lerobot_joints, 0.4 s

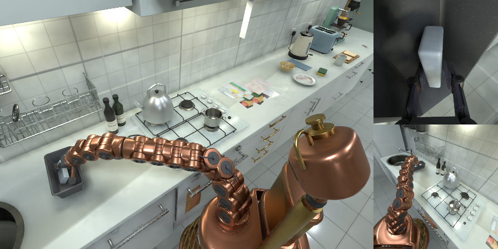R joints 38 19 -23 6 -161 -17 -117, 872 -50 938, 66 -4 -75, 66 52 54, 32. Torso joints 475. Camera 267 476 1833, 4 -72 -69, -99 -11 5
{"j1.pos": 38.4, "j2.pos": 18.7, "j3.pos": -22.9, "j4.pos": 6.1, "j5.pos": -161.1, "j6.pos": -16.6, "j7.pos": -116.8, "grip.pos": 33, "t1.pos": 475.1}

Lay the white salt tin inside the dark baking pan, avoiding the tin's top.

{"j1.pos": 39.2, "j2.pos": 18.2, "j3.pos": -23.1, "j4.pos": 6.2, "j5.pos": -159.3, "j6.pos": -16.8, "j7.pos": -117.8, "grip.pos": 33, "t1.pos": 475.2}
